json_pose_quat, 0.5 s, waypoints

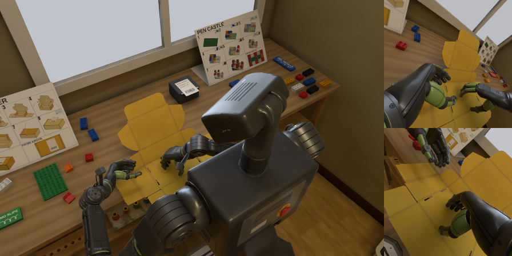R 400 25 27, -2 6 -100, 89 45 1, 54, tips 15 12 124, 21 81 125, 4 81 125, -12 82 121, -27 84 109. L 442 165 95, -11 -93 -36, -99 6 15, 45, tips 15 -17 124, 21 -76 125, 4 -77 125, -12 -77 121, -27 -80 109. Base. Camera -264 360 1082, 57 -37 -73, -55 -84 0
{"right": {"position": [0.400, 0.025, 0.027], "rotation": [0.027, -0.526, -0.850, -0.021], "gripper": 0.054, "thumb": [0.015, 0.012, 0.124], "index": [0.021, 0.081, 0.125], "middle": [0.004, 0.081, 0.125], "ring": [-0.012, 0.082, 0.121], "little": [-0.027, 0.084, 0.109]}, "left": {"position": [0.442, 0.165, 0.095], "rotation": [0.454, 0.595, -0.569, 0.341], "gripper": 0.045, "thumb": [0.015, -0.017, 0.124], "index": [0.021, -0.076, 0.125], "middle": [0.004, -0.077, 0.125], "ring": [-0.012, -0.077, 0.121], "little": [-0.027, -0.080, 0.109]}, "base": [0.000, 0.000, 0.000]}

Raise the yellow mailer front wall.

{"right": {"position": [0.421, 0.003, 0.032], "rotation": [-0.004, -0.276, -0.961, -0.018], "thumb": [0.015, 0.012, 0.125], "index": [0.021, 0.081, 0.126], "ring": [-0.013, 0.082, 0.121], "little": [-0.028, 0.085, 0.109]}, "left": {"position": [0.352, 0.134, 0.079], "rotation": [0.248, 0.516, -0.704, 0.420], "gripper": 0.046, "thumb": [0.015, -0.016, 0.124]}}
